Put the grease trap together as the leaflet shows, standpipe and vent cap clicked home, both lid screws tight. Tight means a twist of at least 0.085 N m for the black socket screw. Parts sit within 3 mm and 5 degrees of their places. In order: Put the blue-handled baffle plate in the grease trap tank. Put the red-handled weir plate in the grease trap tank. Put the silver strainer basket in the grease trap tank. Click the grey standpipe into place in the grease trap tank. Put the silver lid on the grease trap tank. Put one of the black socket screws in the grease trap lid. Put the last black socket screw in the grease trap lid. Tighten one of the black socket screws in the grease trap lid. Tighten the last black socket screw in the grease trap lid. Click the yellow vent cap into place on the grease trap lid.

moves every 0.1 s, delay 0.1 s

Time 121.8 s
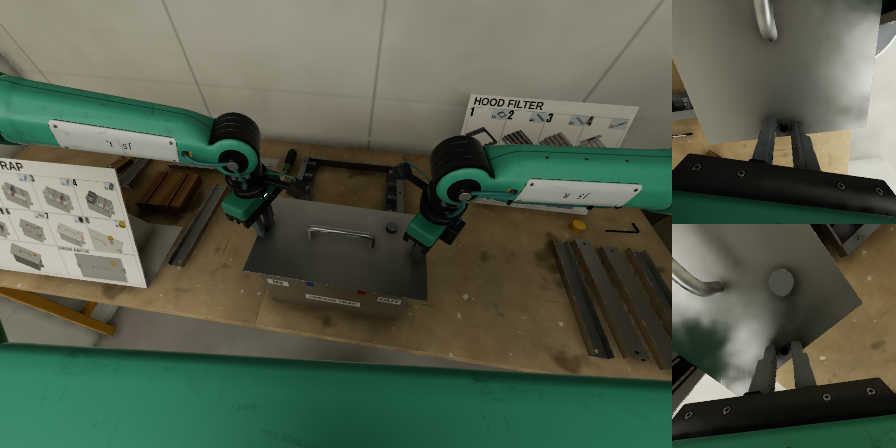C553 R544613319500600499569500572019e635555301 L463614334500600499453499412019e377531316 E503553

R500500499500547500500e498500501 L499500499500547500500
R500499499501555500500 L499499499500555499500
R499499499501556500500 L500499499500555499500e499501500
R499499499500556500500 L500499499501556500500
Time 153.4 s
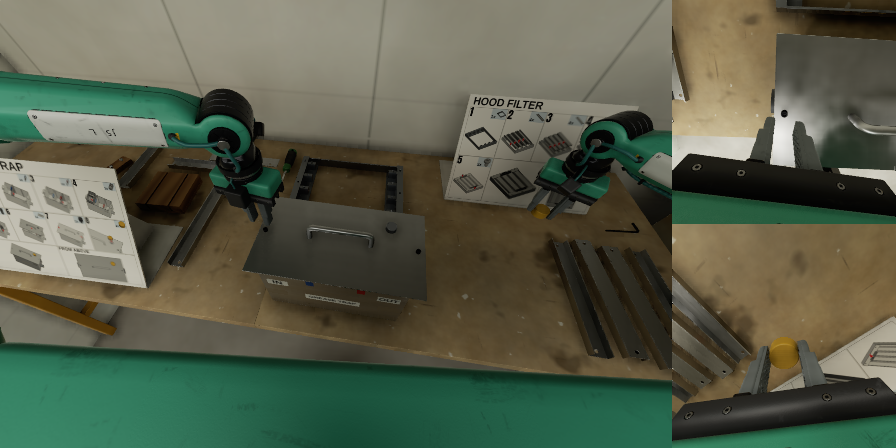C553 R623621349501600500422500563033e657559262 L463605334500600499595500470022e374532315 E503553

R435481485499501501500
R435481485499501500500
R435481485500501500500
R435481485500501501500
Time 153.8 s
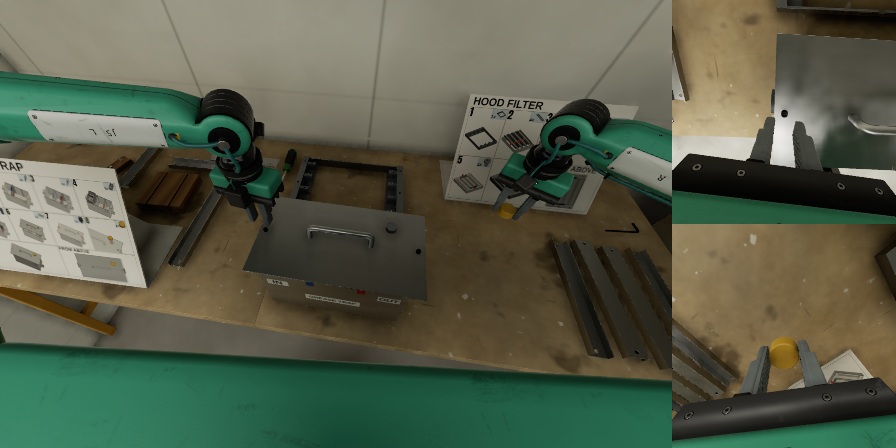C553 R596613344501600500423500564033e655557270 L463605334500600499595500470022e374532315 E503553

R436481485e481496536
R436481485500501501500e476494540
R436481485e472496542
R436481484e467494544 L499500499
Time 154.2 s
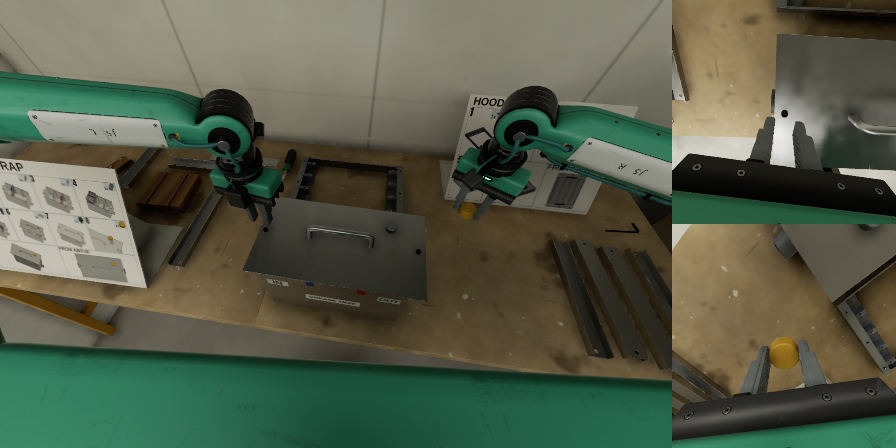C553 R569606338500600501424500565033e647556285 L463605334500600499595500470022e374532315 E503553

R437481485499501500500
R437482485
R440484486500501501500
R451500488
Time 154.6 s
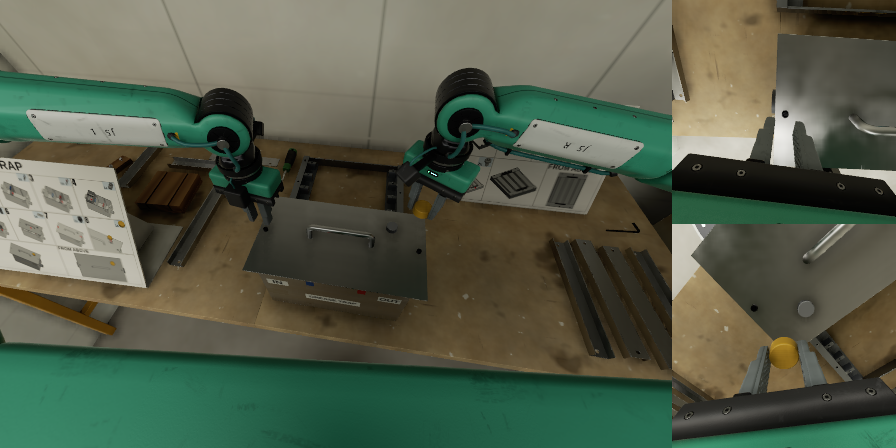C553 R541597333501600500425500566033e632552304 L463605334500600499595500470022e374532314 E503553

R466516491
R483523495
R496519498
R501510499
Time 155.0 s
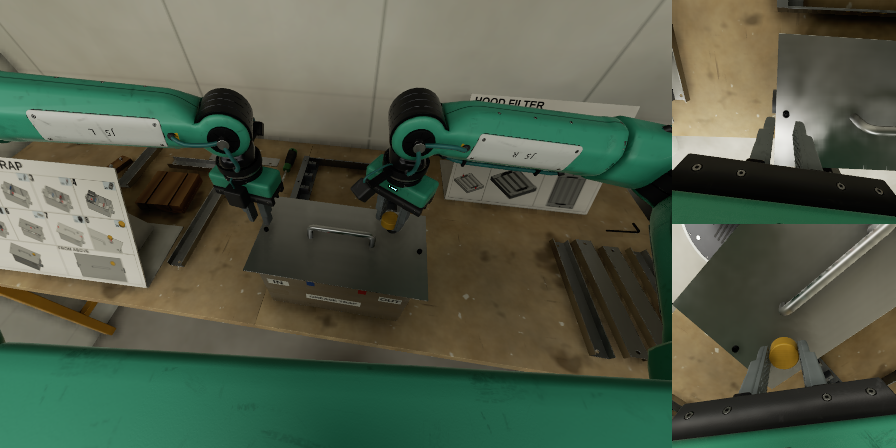C553 R529604330500600500425500566033e620555313 L463605334500600499595500470022e375532314 E503553

hold
hold
hold
hold
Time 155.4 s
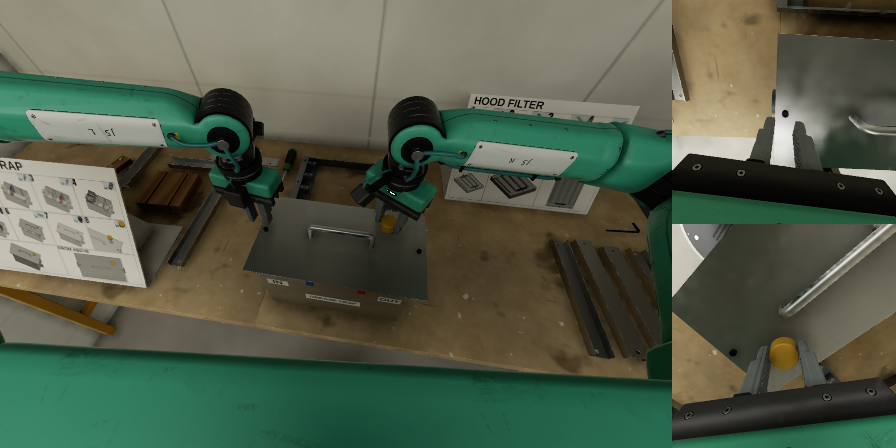C553 R529605330500600500425500566033e620557313 L463605334500600499595500470022e374532314 E503553

R501500499
R502500499
hold
hold
hold
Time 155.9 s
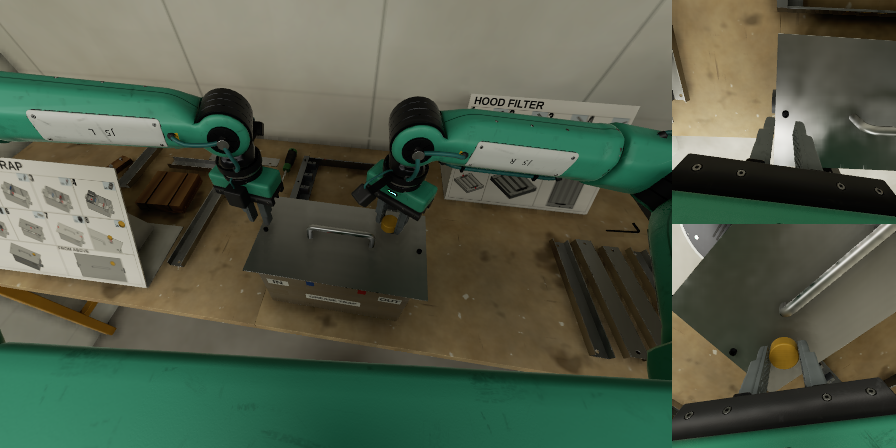C553 R529606330500600500425500566033e620557313 L463605334500600499595500470022e374532314 E503553

R505503503
R509507507
R509509507
R506508504500500499500
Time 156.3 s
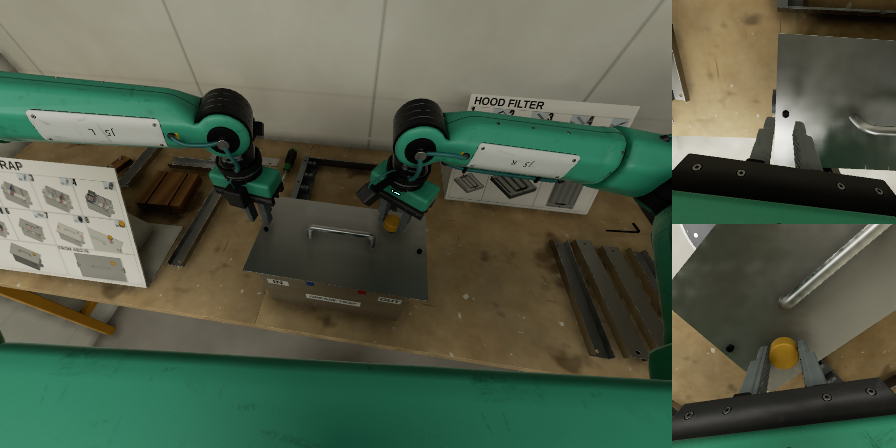C553 R532608332500600500425500566033e622558312 L463605334500600499595500470022e374532314 E503553

R502507501
R500507500
R500507499
R501507499
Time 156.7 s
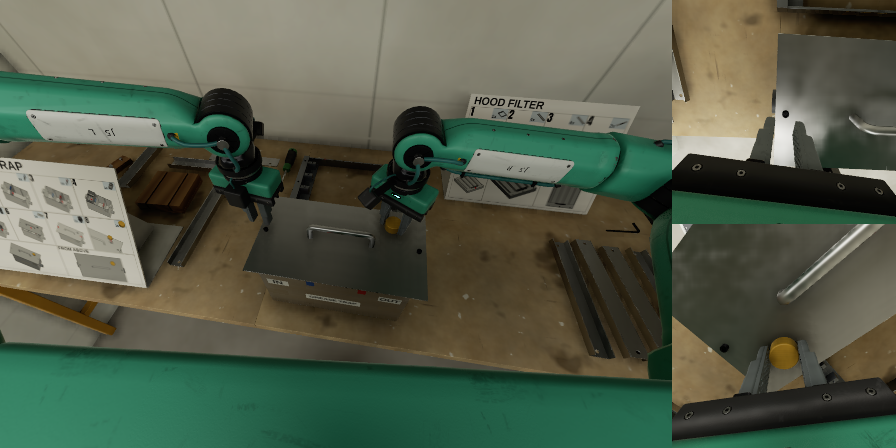C553 R532611333501600500425501566033e622559312 L463605334500600499595500470022e374532314 E503553

R501507499
R500506499
R501506498
hold
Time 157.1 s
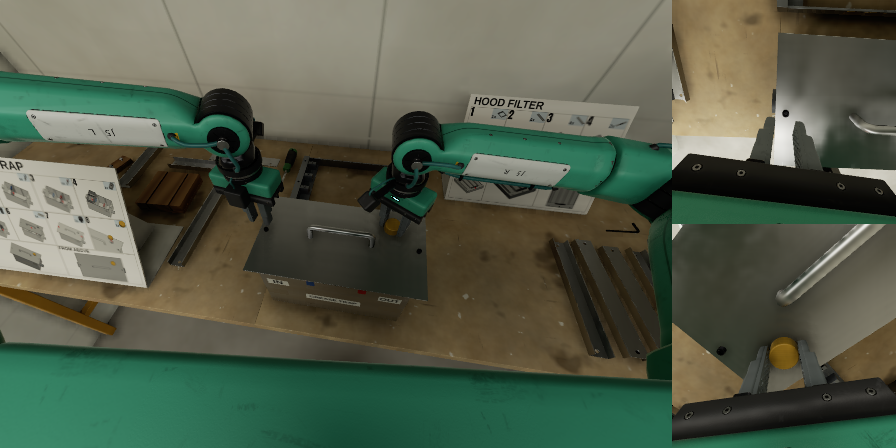C553 R532613334501600500425500566033e622561312 L463605334500600500595500470022e374532315 E503553

hold
R501505498
R501503498
R501502498
R501501498
R501499498
R500498498
R500498498500500500500
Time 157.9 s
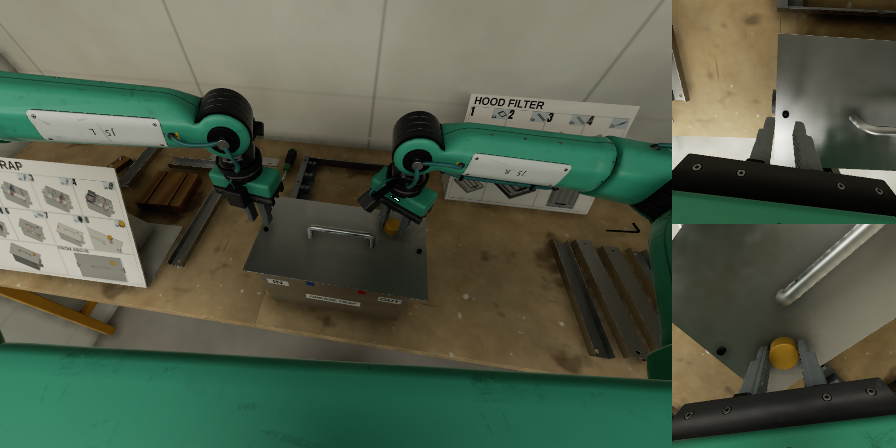C553 R532613333501600500425500566033e622561311 L463605334500600499595500470022e374532314 E503553

hold
hold
R501498498500500500517
hold
R500498499
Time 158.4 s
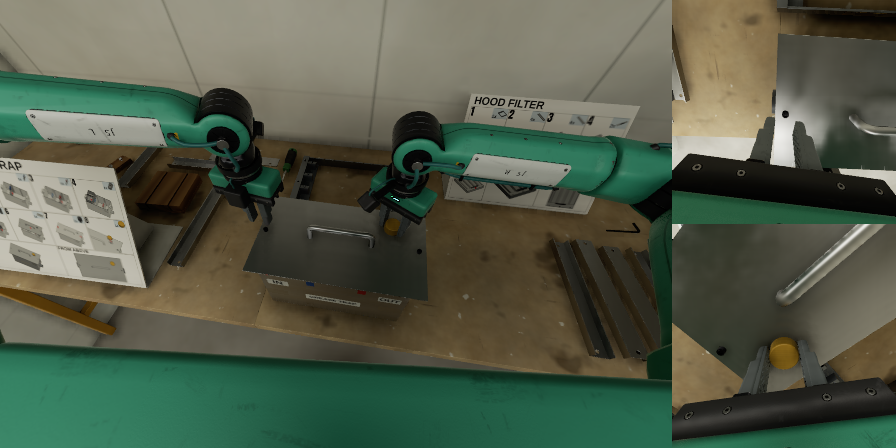C553 R532613333501600500425500566043e622561311 L463605334500600499595500470022e374532314 E503553

hold
R500497499
R500487499e500491501
R500475498e501485501
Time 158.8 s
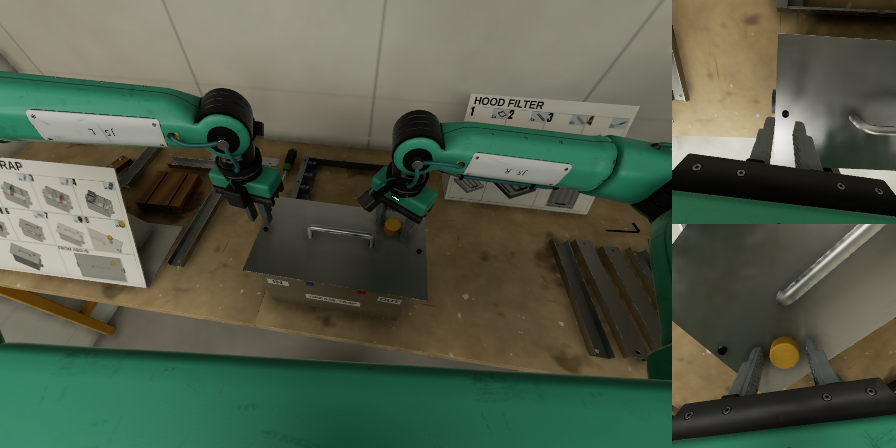C553 R532611333500600500425500566050e622559311 L463605334500600499595500470022e374532314 E503553

R500462494e498480502
R499453489e499477502
R498454486e498476502 Le502500501
R498460485
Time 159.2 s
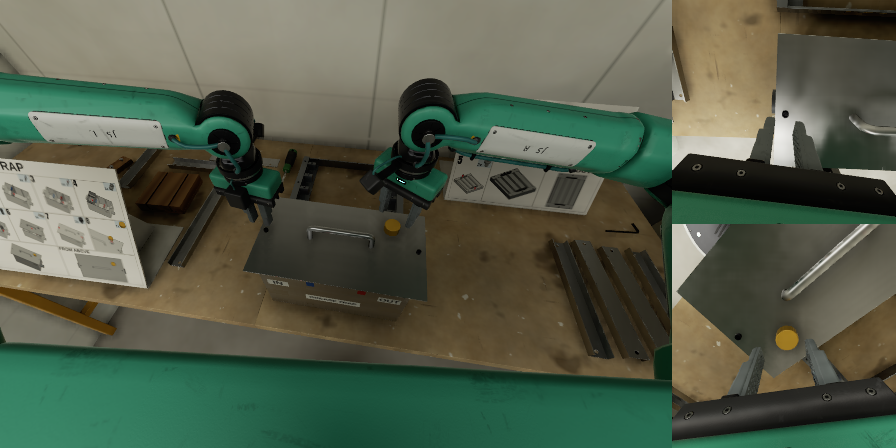C553 R532598331500600500425500566050e622552312 L463606334500600499595500470022e374532314 E503553

R499470487
R499480491
R500490495
R500497497
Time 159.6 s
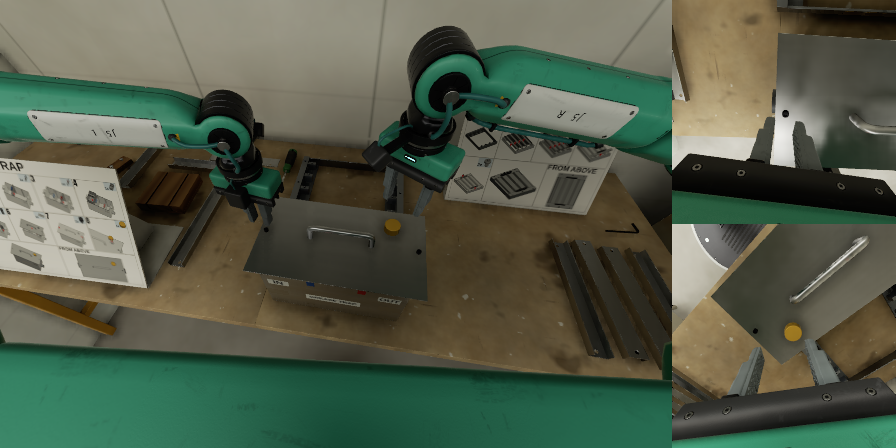C553 R531584326500600500425500566050e621545312 L463605334500600499595500470022e375532315 E503553

hold
hold
L496490497500500500506
L492479496500500500516
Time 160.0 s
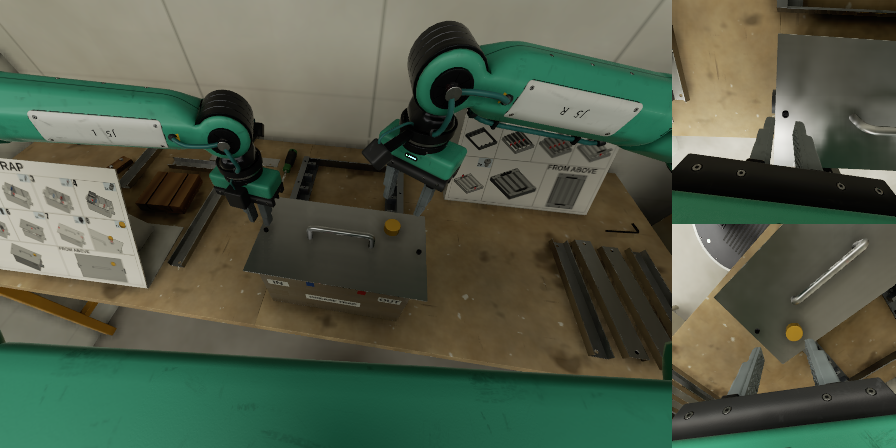C553 R531583326500600500425500566050e621544312 L462605334500600499595500470024e374532314 E503553

L487470495
L485465494500500500508e488487483
R500499499 L485465493e487486482
L487468494500500500504
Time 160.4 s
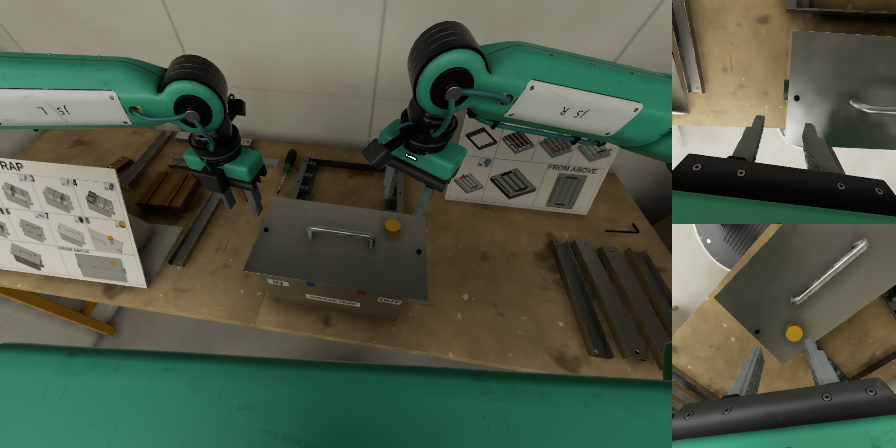C553 R531583326500600500425500566050e621544312 L457592332500600500595500470046e369528308 E503553

L490476496
L493484497
L497492498
L500497499
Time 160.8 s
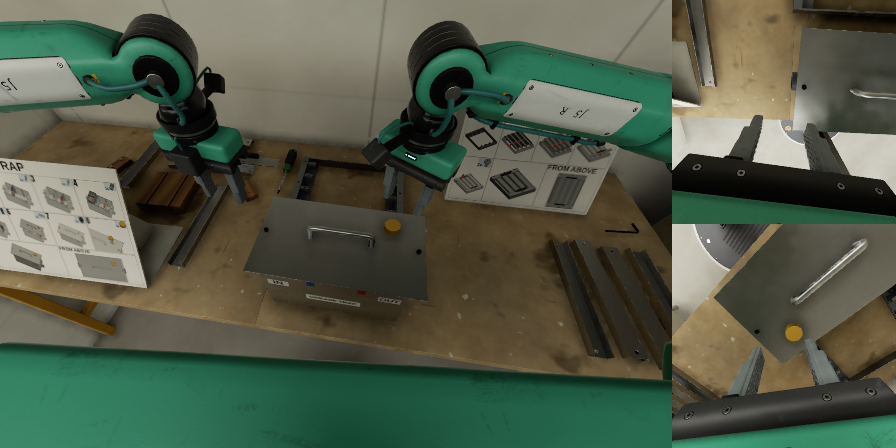C553 R531583326500600500425500566050e621544312 L453583331500600499595500470050e365525303 E503553

hold
hold
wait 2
L501499499
L502499499
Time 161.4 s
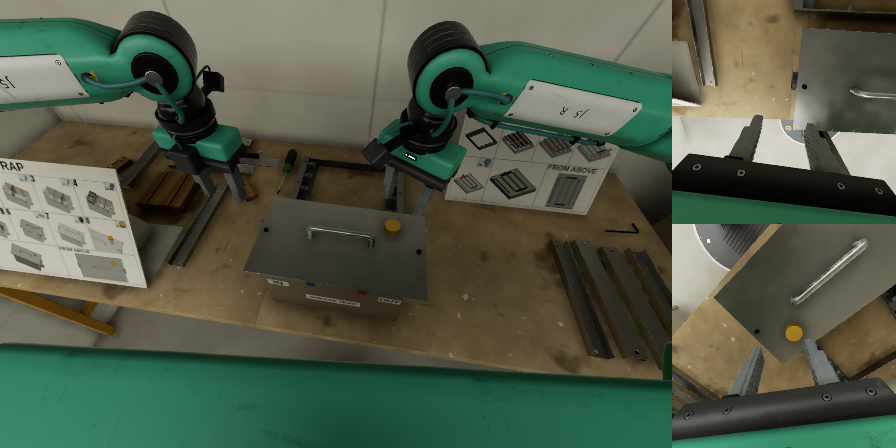C553 R531583326500600500425500566050e621544312 L453583331500600499595500470050e365525303 E503553

hold
hold
hold
hold
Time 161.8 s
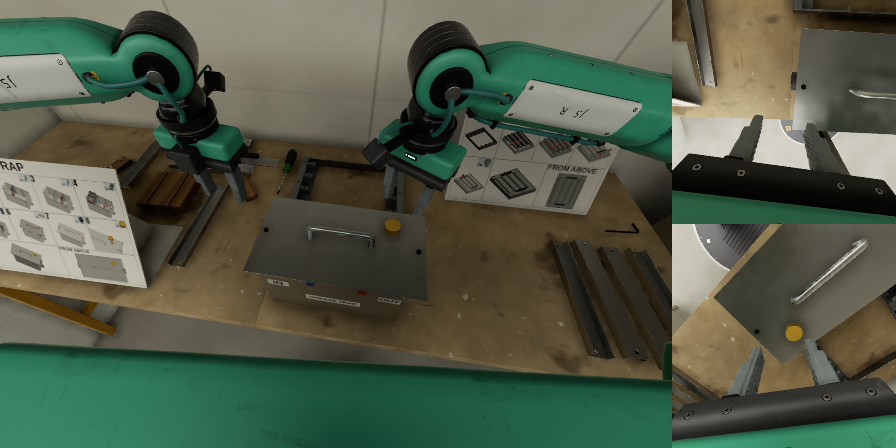C553 R531583326500600500425500566050e621544312 L453583331500600499595500470050e365525303 E503553

hold
hold
hold
hold
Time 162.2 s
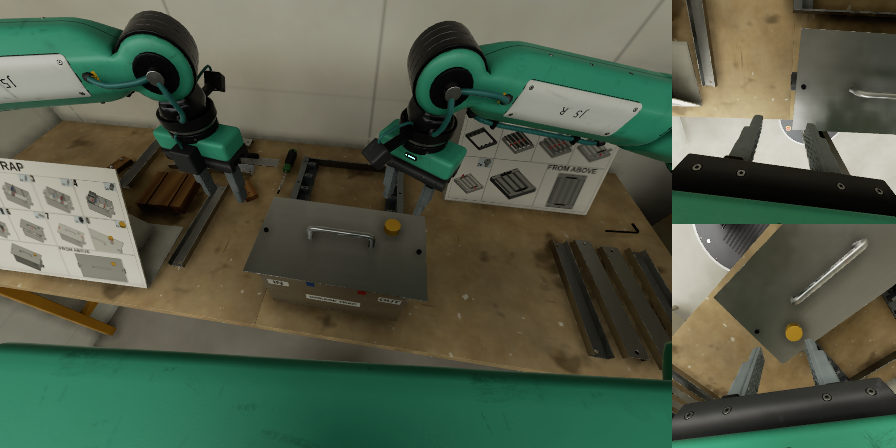C553 R531583326500600500425500566050e621544312 L453583331500600499595500470050e365525303 E503553

hold
hold
hold
hold
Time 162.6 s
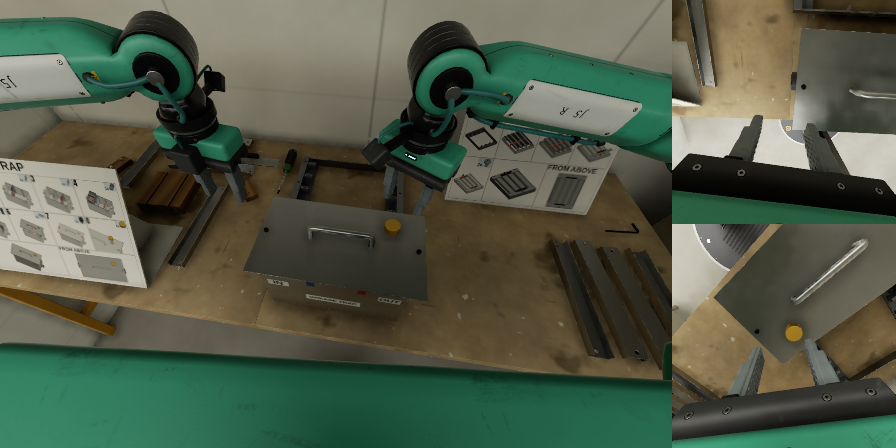C553 R531583326500600500425500566050e621544312 L453583331500600499595500470050e365525303 E503553

done
